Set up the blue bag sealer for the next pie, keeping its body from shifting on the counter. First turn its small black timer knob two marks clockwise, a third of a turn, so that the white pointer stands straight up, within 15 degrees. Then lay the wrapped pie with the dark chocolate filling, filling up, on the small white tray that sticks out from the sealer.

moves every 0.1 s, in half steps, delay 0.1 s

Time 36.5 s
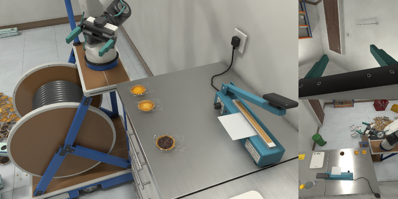C540 R440601432461511409591521463110

hold
R506504499505502495500
R517512497512504484495
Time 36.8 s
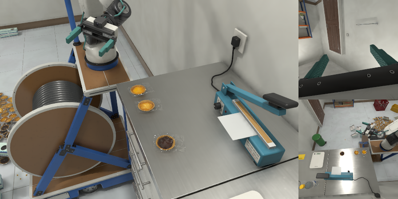C540 R441601432460511409591520463110

R531520498517504477500
R546526497520504474491
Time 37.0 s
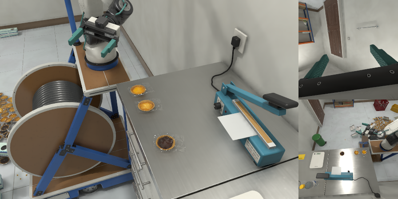C540 R444604431460522411592514462108

R552528497523506470500
R554530495523506470495
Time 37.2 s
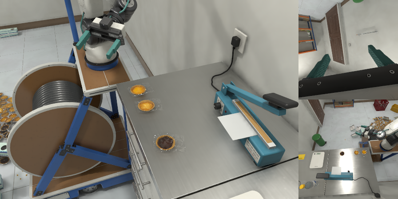C540 R450607431461534414592507461101

R554530495520506472500
R554528497522506472496
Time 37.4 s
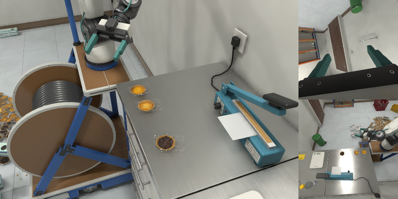C540 R456610430463544418591500459096

R554528497523506470500
R554528495521504470495
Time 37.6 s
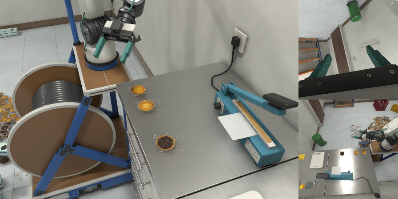C540 R461613430466553422590495457092

R556530495523504470500
R556528497523506470495
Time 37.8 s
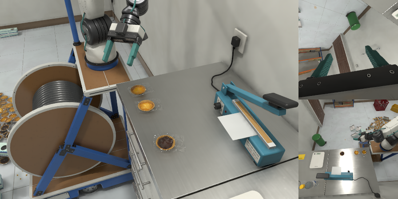C540 R469617430473565429588487454087

R556528497522506472500
R554526497522504472496
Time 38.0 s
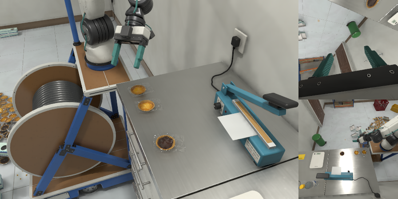C540 R474619429477572434585482451082

R556526497523506470500
R556526497521506470495
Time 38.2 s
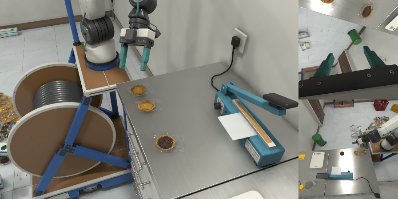C540 R481623429486581443581476447078

R556528497521506470500
R556528497523506470495
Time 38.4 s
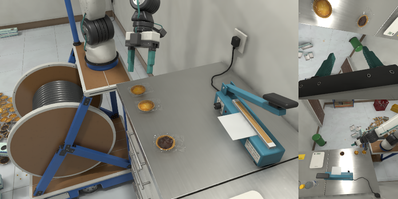C540 R486625429492585448578472444073

R558526498523504470500
R558524498521504470496
